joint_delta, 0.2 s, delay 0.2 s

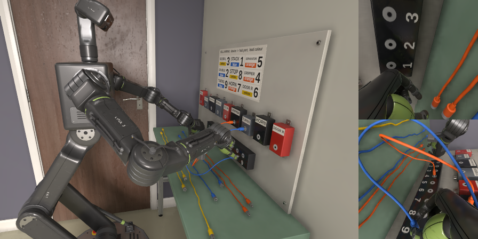R joints 44 47 -49 91 80 -40 -82, 593 -197 106, 70 0 -71, 0 100 0, 2, tips 13 34 125, 16 58 126, 7 44 66, -10 42 58, -21 41 53. L joints 65 28 -95 84 11 -89 56, 581 250 44, 8 71 -70, -100 2 -10, 12, tips 15 -28 124, 16 -65 126, 6 -43 74, -10 -40 66, -21 -39 59. Torso joints 445. Base. Camera 176 -890 497, 23 93 -29, 97 -24 2

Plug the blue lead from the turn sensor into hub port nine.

R528469490471443483583498t502508498i501492498m500500500r500500499l500500499 L500500500500500500500499t501500500i500500500m500500500r500500500l500500500 B500500500
